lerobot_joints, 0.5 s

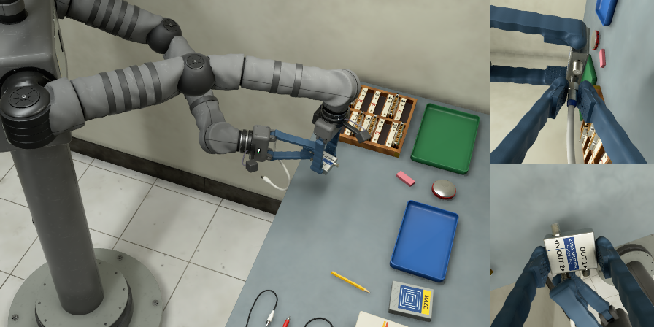R joints 90 -17 103 34 48 103 -3, 718 -220 926, -3 3 -100, -72 -70 0, 54. L joints 65 -4 -103 68 -4 -73 -145, 700 -179 919, 96 -28 -9, -7 8 -99, 10. Camera 243 -1366 2241, 15 66 -74, 98 -21 2
{"right_j1.pos": 90.2, "right_j2.pos": -17.0, "right_j3.pos": 102.9, "right_j4.pos": 34.1, "right_j5.pos": 48.4, "right_j6.pos": 102.7, "right_j7.pos": -2.8, "right_grip.pos": 43, "left_j1.pos": 65.4, "left_j2.pos": -3.6, "left_j3.pos": -103.1, "left_j4.pos": 68.3, "left_j5.pos": -3.8, "left_j6.pos": -72.8, "left_j7.pos": -144.8, "left_grip.pos": 8}

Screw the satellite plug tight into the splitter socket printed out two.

{"right_j1.pos": 90.2, "right_j2.pos": -17.1, "right_j3.pos": 102.9, "right_j4.pos": 34.2, "right_j5.pos": 48.4, "right_j6.pos": 102.6, "right_j7.pos": -2.9, "right_grip.pos": 35, "left_j1.pos": 65.4, "left_j2.pos": -3.5, "left_j3.pos": -103.1, "left_j4.pos": 68.3, "left_j5.pos": -3.8, "left_j6.pos": -72.8, "left_j7.pos": -144.8, "left_grip.pos": 17}
